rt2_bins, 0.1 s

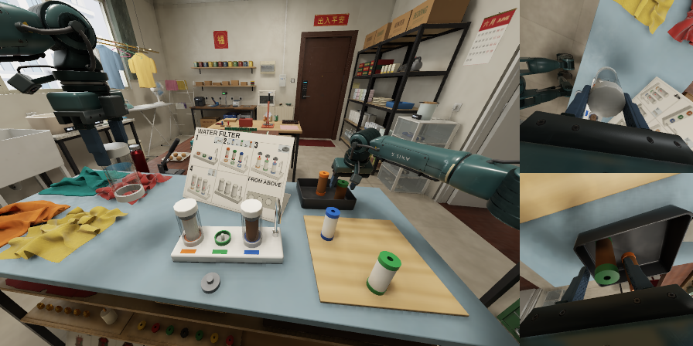R 645 -366 90, 34 -7 -94, 20 98 0, 63. L 494 269 298, 0 0 -100, 100 -4 0, 55. Base. Head -5 28. Camera 120 -8 432, 88 -8 -46, -9 -100 0

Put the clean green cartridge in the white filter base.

0 126 128 136 128 128 126 109 128 128 128 128 128 128 151 128 128 128 128 128
